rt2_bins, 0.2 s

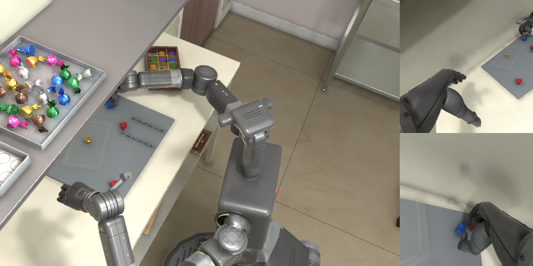R 645 -350 47, 0 1 -100, 83 -55 0, 17, tips 17 25 107, 17 69 108, 7 43 74, -10 40 66, -22 39 59. L 495 239 267, 6 -17 -98, -94 33 -11, 96, tips 15 12 123, 21 -106 124, 4 -106 125, -13 -107 122, -28 -104 102. Base. Camera 157 868 1495, 5 -63 -77, -96 -24 13

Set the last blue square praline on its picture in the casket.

0 128 128 122 127 128 128 210 128 128 128 128 128 128 128 128 128 128 128 128 128 128 128 128 128 128 128 128 128 0 128 128 128 128 128 128 128 128 128 128 128 128 128 128 128 128 128 128
